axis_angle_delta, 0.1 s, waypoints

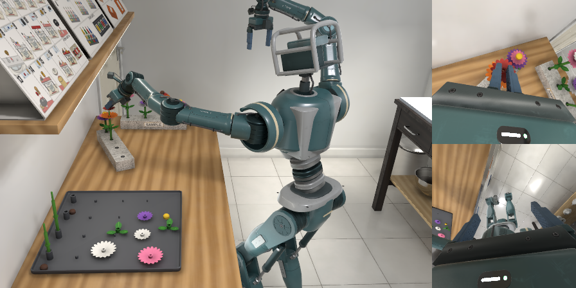R 395 -132 485, 0 0 -100, 0 -100 0, 110. L 734 442 219, 67 26 -70, 36 -93 0, 12. Base. Camera -841 1236 899, 66 -61 -45, -66 -75 4

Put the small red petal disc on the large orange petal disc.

right position: 0.0 0.0 0.0
left position: 0.1 0.0 -1.0; rotation: 0.08 -0.26 -0.96 0.7; gripper: 0.0
base: 0.0 0.0 0.0
